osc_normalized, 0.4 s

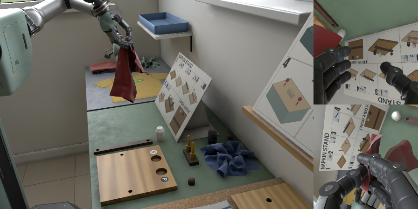R 532 68 400, 51 8 -86, -73 -49 -48, 0, tips 0 -6 145, 23 -4 144, 0 9 150, -23 -4 145. L 541 201 246, 40 -42 -82, 45 87 -22, 46, tips 0 33 145, 23 -31 147, 0 -31 146, -23 -30 147. Base. Camera 561 -1077 662, 6 90 -43, 99 -9 -6

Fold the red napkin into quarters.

[-0.001, -0.002, 0.007, 0.000, 0.000, 0.000, 1.00, 0.000, 0.000, 0.000, 0.000, 0.000, 0.000, 0.000, 0.000, 0.000, 0.000, 0.000, 0.000, -0.002, 0.000, 0.009, 0.000, 0.000, 0.000, 0.27, 0.000, 0.000, 0.000, 0.000, 0.000, 0.000, 0.000, 0.000, 0.000, 0.000, 0.000, 0.000, 0.000, 0.000, 0.000]
